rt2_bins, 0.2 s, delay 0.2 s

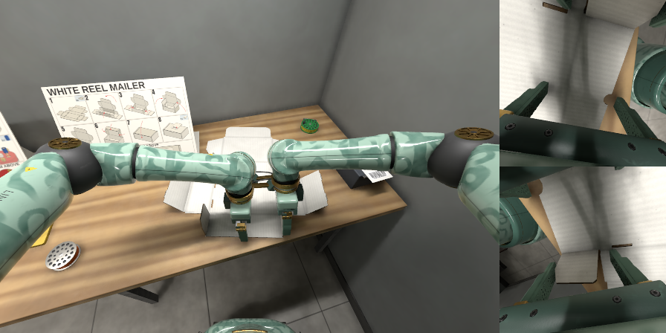R 406 -99 37, -24 -9 -97, 97 -2 -24, 85. L 409 15 19, -8 -7 -99, -100 2 7, 109. Base. Head 0 50. Camera 148 0 568, 64 0 -76, 0 -100 0

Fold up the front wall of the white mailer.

0 134 128 130 130 152 127 60 128 128 128 128 128 128 0 128 128 128 128 128
